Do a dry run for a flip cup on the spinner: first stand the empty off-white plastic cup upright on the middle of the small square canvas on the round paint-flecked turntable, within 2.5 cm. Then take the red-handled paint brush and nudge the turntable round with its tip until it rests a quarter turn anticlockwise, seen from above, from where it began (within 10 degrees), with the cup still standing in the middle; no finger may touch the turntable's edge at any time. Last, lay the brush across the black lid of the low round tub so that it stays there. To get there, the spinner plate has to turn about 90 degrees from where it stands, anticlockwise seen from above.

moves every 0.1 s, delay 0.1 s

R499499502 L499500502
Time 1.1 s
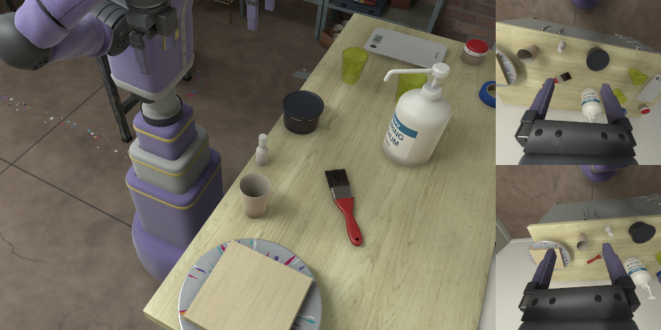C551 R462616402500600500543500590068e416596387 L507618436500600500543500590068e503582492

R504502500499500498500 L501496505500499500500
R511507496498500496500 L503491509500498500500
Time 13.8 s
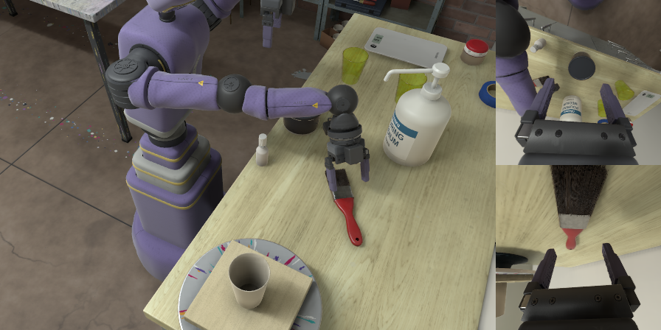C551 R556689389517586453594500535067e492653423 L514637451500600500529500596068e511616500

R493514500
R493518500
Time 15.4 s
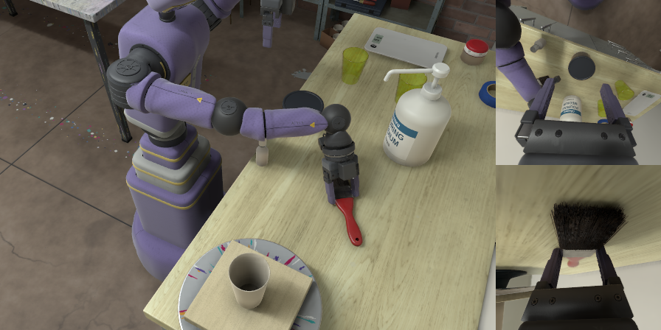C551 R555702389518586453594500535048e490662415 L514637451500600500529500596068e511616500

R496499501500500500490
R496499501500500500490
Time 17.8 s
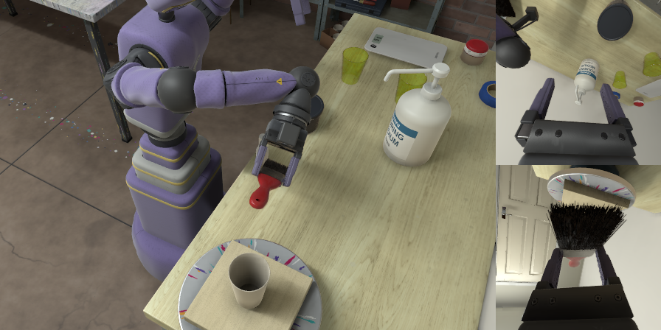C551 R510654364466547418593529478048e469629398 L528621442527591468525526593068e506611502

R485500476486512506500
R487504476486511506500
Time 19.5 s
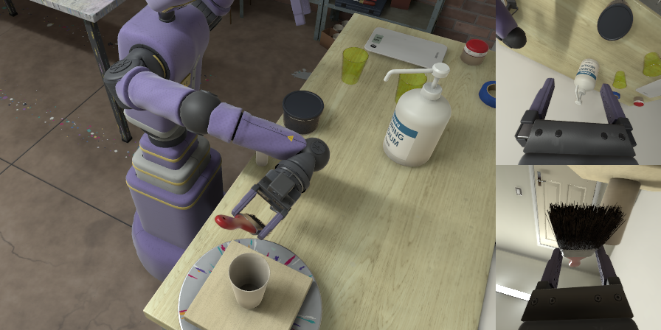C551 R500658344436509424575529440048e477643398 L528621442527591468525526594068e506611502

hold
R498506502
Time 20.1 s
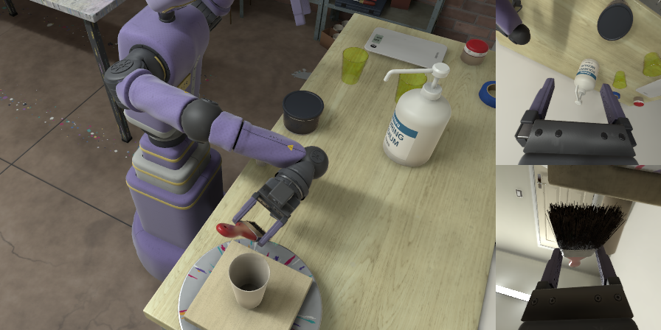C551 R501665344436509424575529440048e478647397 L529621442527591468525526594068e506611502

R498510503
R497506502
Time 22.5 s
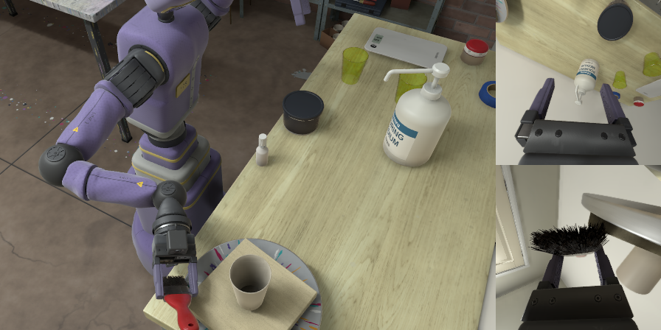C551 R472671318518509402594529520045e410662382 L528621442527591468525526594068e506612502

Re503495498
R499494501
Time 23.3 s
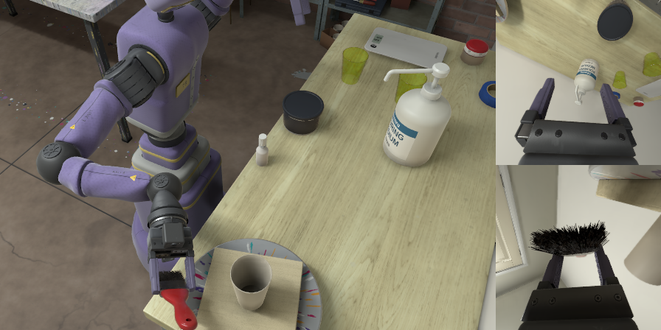C551 R472663318519509402593529521045e409661382 L528621442527591468525526594068e506611502

R499497502
hold
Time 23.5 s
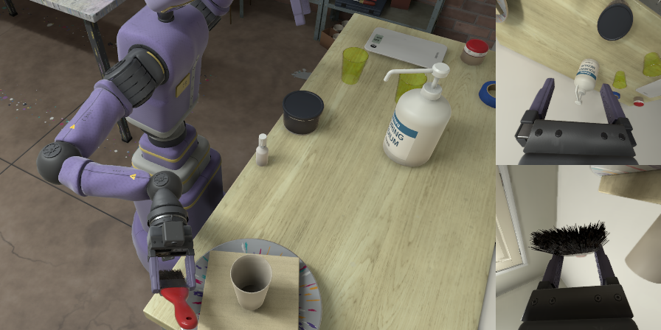C551 R472663318519509402593529521045e410661382 L528621442527591468525526594068e506611502

hold
hold
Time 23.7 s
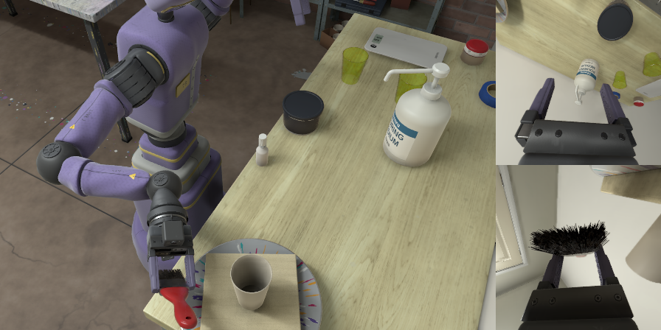C551 R472662318519509402594529521045e410661382 L528621442527591468525526594068e506611502

hold
R500499501
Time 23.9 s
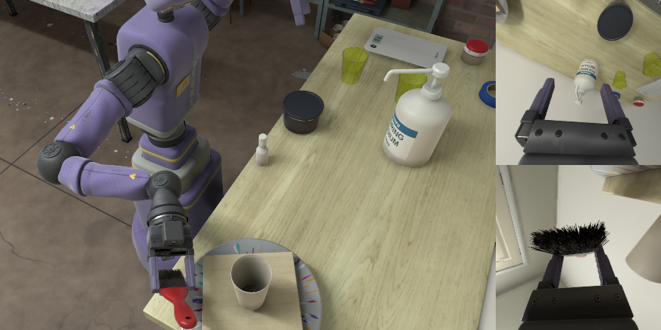C551 R472662318519509402594529521045e410661382 L528621442527591468525526594068e506611502

R501499501
hold
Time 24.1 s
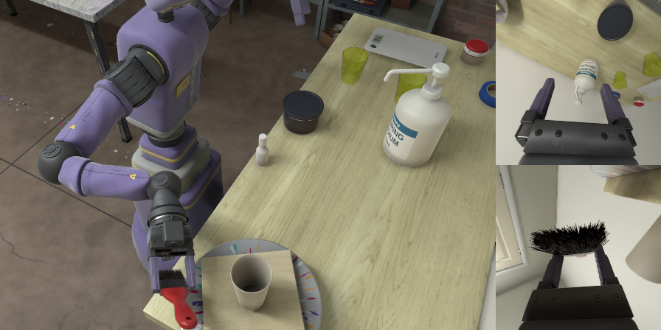C551 R472663318519509402594529520045e410661382 L528621442527591468525526594068e506611502

hold
hold
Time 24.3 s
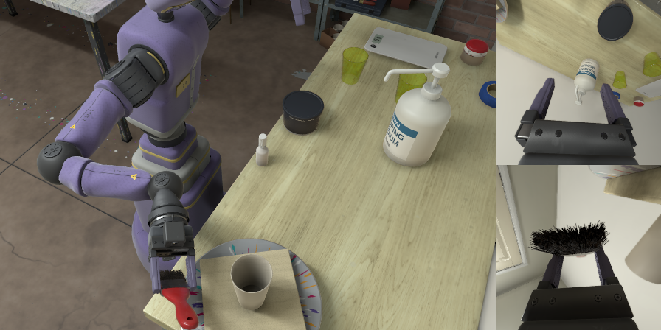C551 R473663318519509402594529520045e410661382 L528621442527591468525526594068e506611502

hold
hold
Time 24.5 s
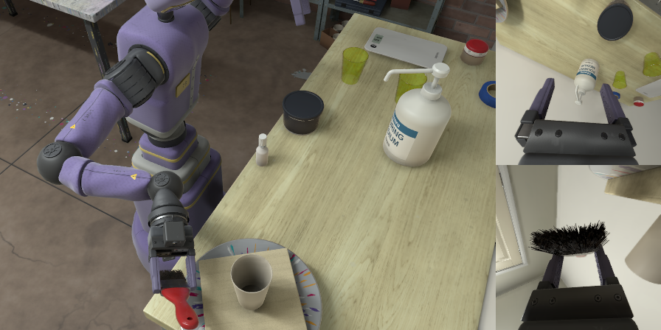C551 R473663318519509402594529521045e410661382 L528621442527591468525526594068e506611502

hold
R500499499501498500500
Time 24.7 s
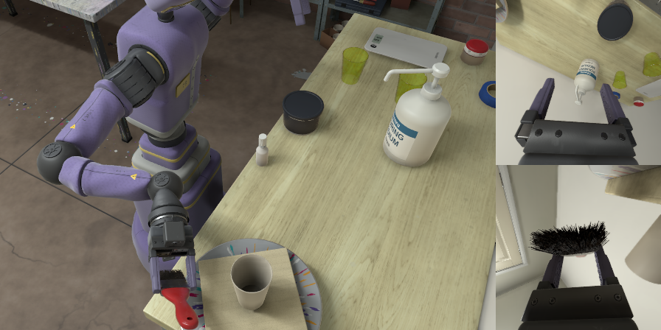C551 R473663318519509402594529521045e410661382 L528621442527591468525526594068e506611502

R502500497502495499500
R503502494503491499500
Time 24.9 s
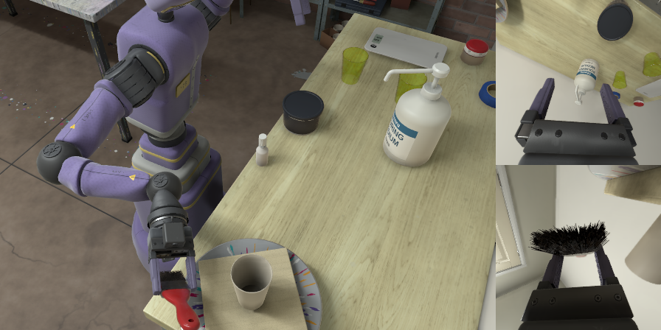C551 R473663317521510403593528523045e410661382 L528621442527591468525526594068e506611502

R504503492504488499500
R504504492504487499500
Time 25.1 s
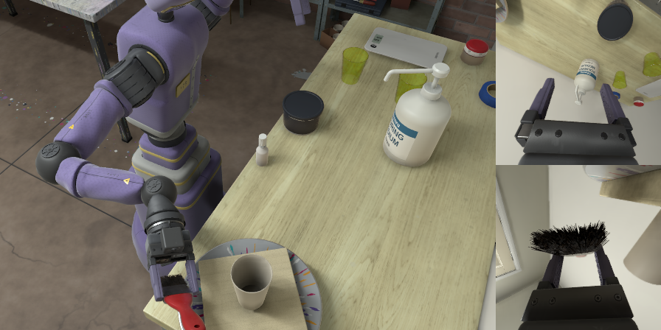C551 R474664315529513405591527531045e409661382 L528621442527591468525526594068e506611502

R504505493504488499500
R506510495503492499500
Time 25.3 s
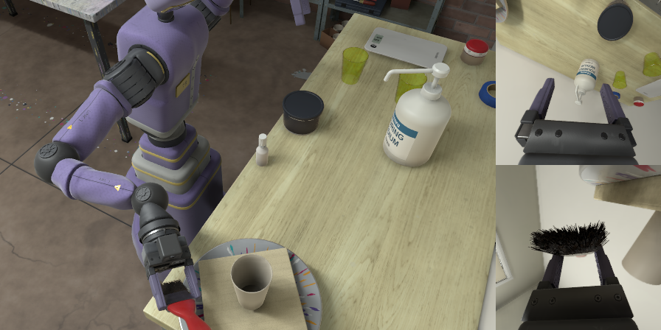C551 R475665313538515409588525541045e408662383 L528621442527591468525526594068e506611502

R508515497501496499500
R506514499
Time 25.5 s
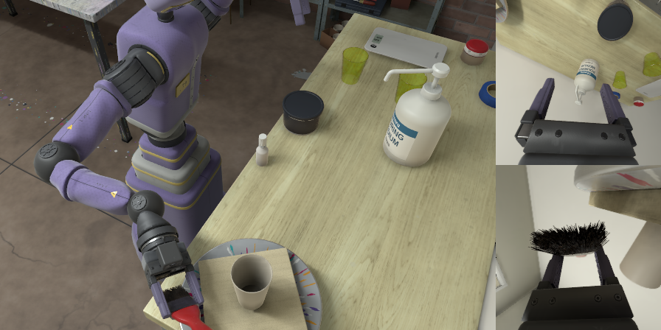C551 R477668311543517411586523546045e408662383 L528621442527591468525526594068e506611502

R504510500
R501507501
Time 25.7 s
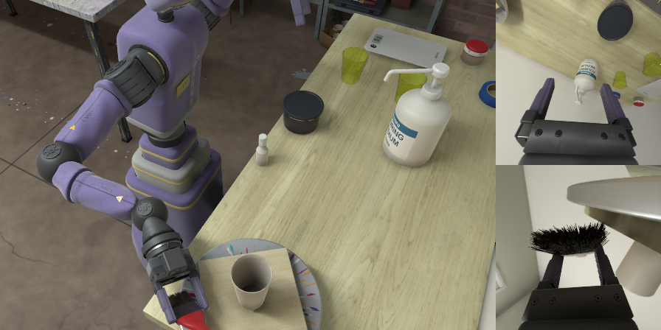C551 R478671311543516411586523546045e409661382 L529621442527591468525526594068e506611502

R499505501
R499502503500501500500
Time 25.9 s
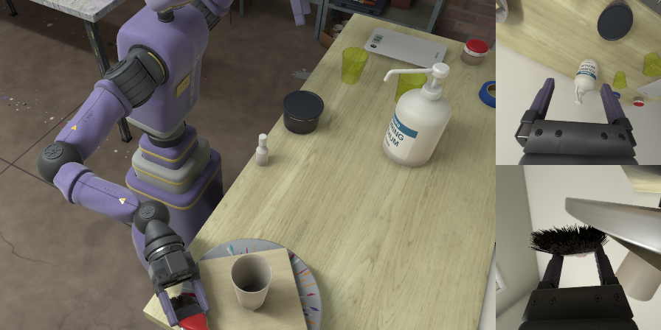C551 R479673310543516411586523546045e410661382 L528621442527591468525526594068e506611502

R498501505500503500500
R497500507500506500500
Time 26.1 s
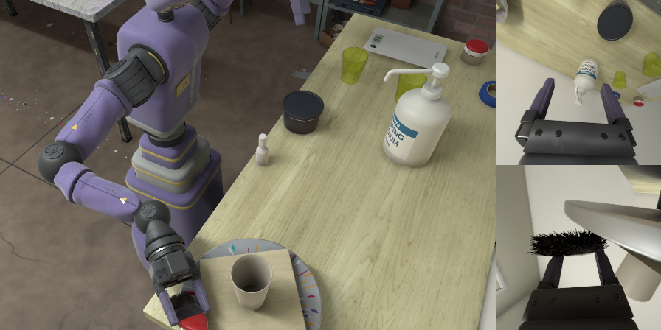C551 R479673311542517411586523545045e410661382 L528621442527591468525526593068e506611502

R496500509499509500500
R496499513499511500500
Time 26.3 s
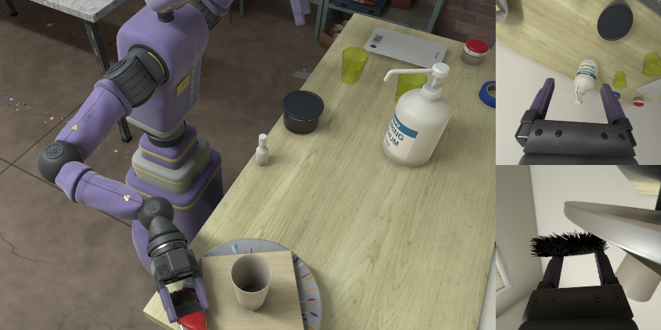C551 R478674312537517409588523541045e410661382 L528621442527591468525526594068e506611502

R497499515500513500500
R498499516500515500500
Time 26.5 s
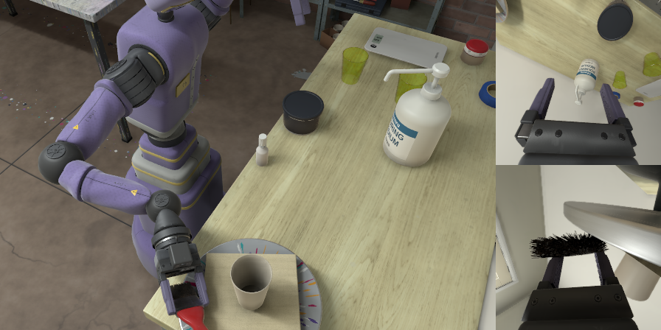C551 R477674315529517406592523532045e411660381 L528621442527591468525526594068e506611502

R498499517499515500500
R499499517499515499500
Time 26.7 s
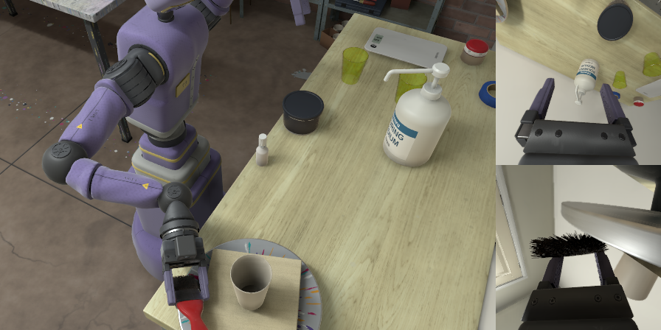C551 R477674318518517403595523522045e414659380 L528621442527591468525526594068e506611502

R499500516499514500500e524493493
R500500514499512500500e522496495 Le500503495
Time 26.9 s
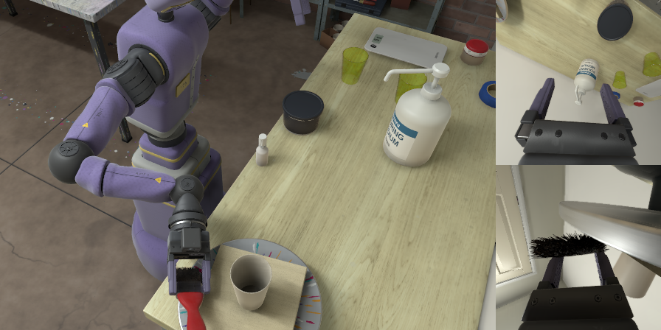C551 R477674322507517402597523511045e418657379 L528621442527591468525526594068e506611502

R501500512500510500500
R500500509500508500500
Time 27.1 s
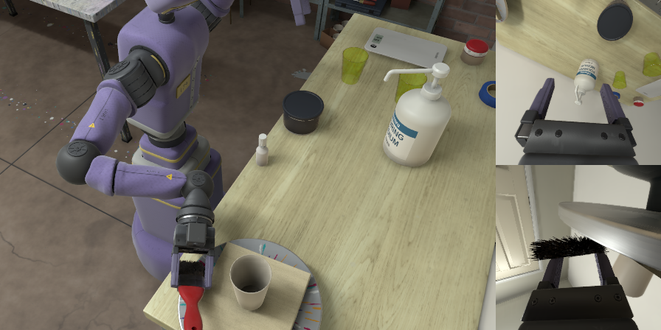C551 R477674324499517401597523503045e421656378 L528621442527591468525526594068e506612502

R500499505499505500500
hold
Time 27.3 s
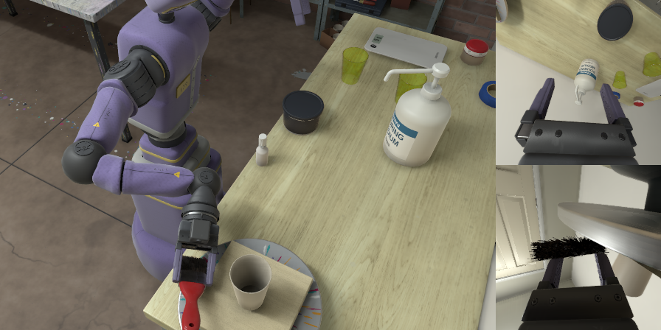C551 R478674326494517402597523498045e425655378 L528621442527591468525526594068e506612502

hold
R498494502
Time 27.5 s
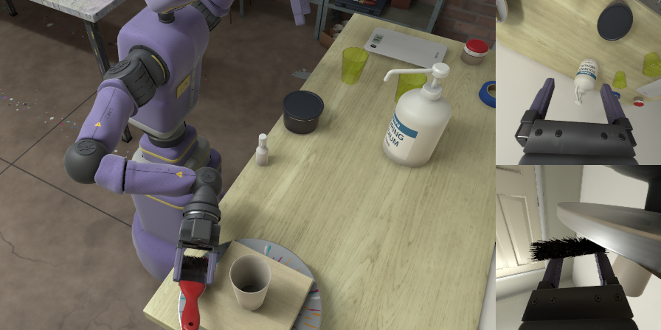C551 R478674326493517402597523497045e426655377 L528621442527591468525526594068e506612502

R498488503
R497483505
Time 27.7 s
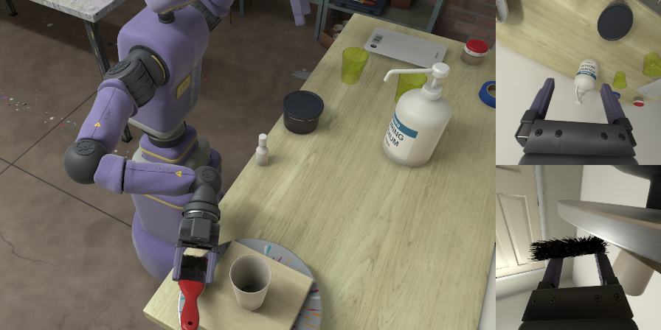C551 R477673326493517402597523497045e425655377 L528621442527591468525526594068e506612502

R495480507
R495483506
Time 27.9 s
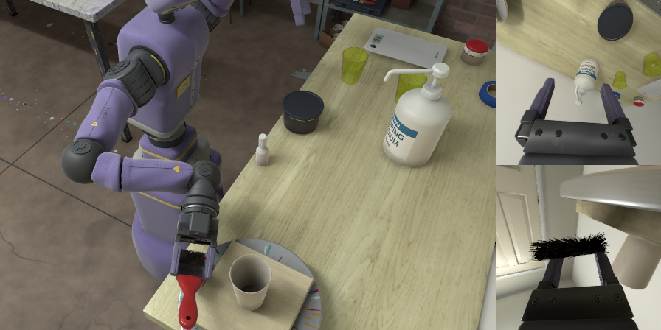C551 R477669327493517402597523497045e424654378 L528621442527591468525526594068e506612502

R496488505
hold
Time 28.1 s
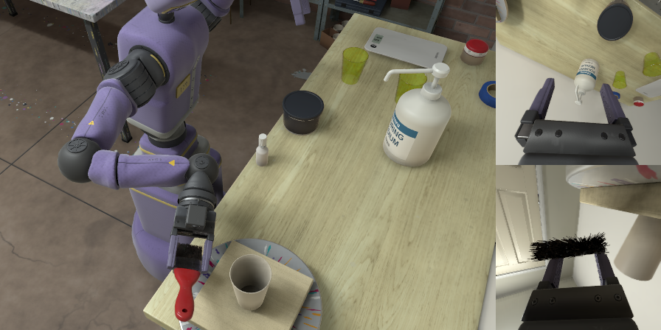C551 R476666328493517402597523497045e423654378 L528621442527591468525526594068e506612502

R499497502
hold
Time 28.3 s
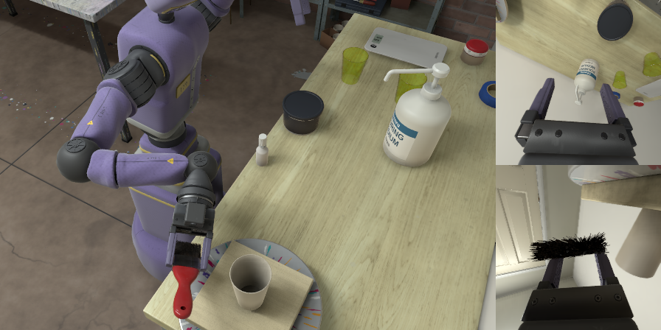C551 R476665328493517402597523497045e422654378 L528621442527591468525526594068e506612502

hold
R503496510501498500500
R508493519503496500500
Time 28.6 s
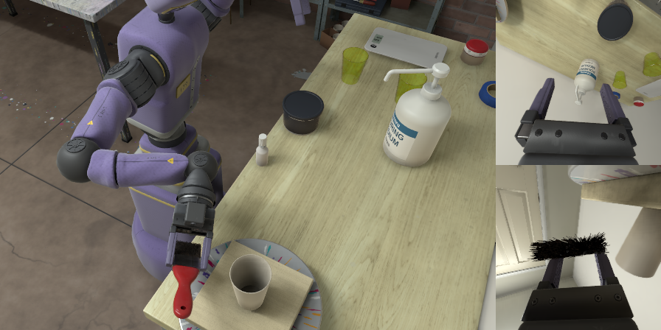C551 R476665328493517402597523497045e422654378 L528621442527591468525526594068e506612502

R513489530504493501500
R517486539505491501500
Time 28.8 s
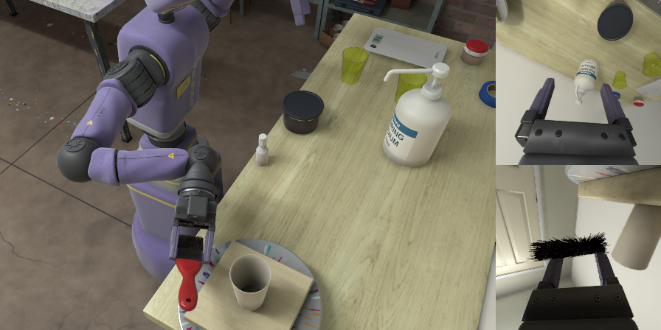C551 R478664332496519402597523501045e423653378 L528621442527591468525526594068e506612502

R520484544506489501500
R522483547507488501500
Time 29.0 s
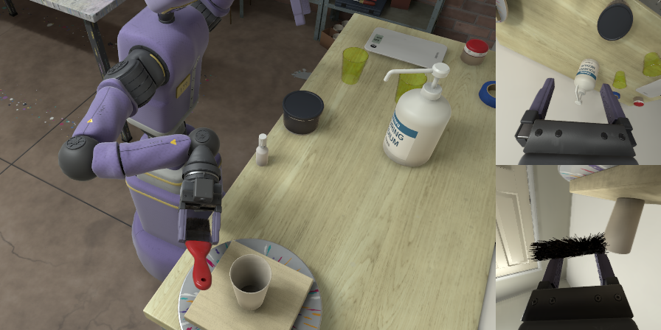C551 R481661341503523403597524508045e424652378 L528621442527591468525526594068e506612502

R523483548507488501500e524479502
R523483548507488501500e525478503
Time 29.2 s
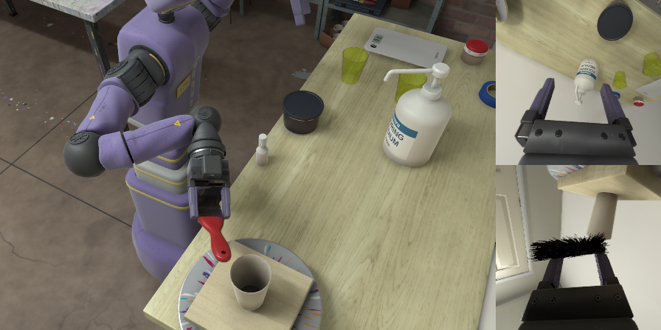C551 R486657351512528405595524519045e428649378 L528621442527591468525526594068e506612502

R522485549507488501500e527477506
R523487551507488501500e528474509
